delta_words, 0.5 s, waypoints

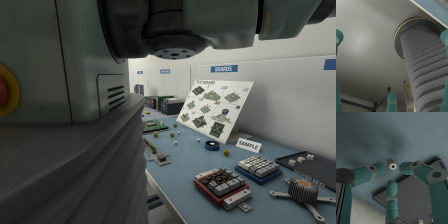R 528 254 314, 0 100 0, -70 0 72, 26, tips 0 -21 146, 18 10 146, -18 10 147. L -296 17 652, 0 100 0, 100 0 -1, 142, tips 0 82 147, 71 -41 147, -71 -41 147. Base. Camera 300, 0 22 97, 100 1 0

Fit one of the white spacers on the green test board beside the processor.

R left 1 down 30 open 1t500501500i500500500m500500500 L right 0 B500500500
